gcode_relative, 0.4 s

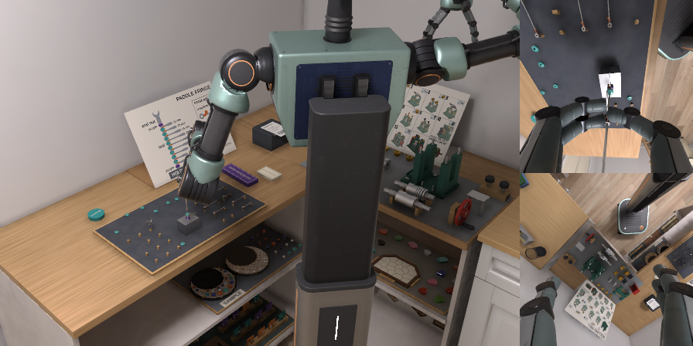R 284 -395 1472, 0 0 -100, 0 100 0, 126, tips 0 -75 146, 12 74 147, -12 74 147. L 318 389 954, -9 26 -96, -86 -51 -6, 0, tips 0 9 129, 12 -7 131, -12 -8 130. Base. Camera -1352 357 2066, 85 -10 -52, -12 -99 0

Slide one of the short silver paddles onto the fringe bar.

T1 G91 G1 X0.4 Y-0.7 Z-0.3
T2 G91 G1 X-0.5 Y-0.3 Z-48.4 A1.1 B0.3 C0.0 S0.2
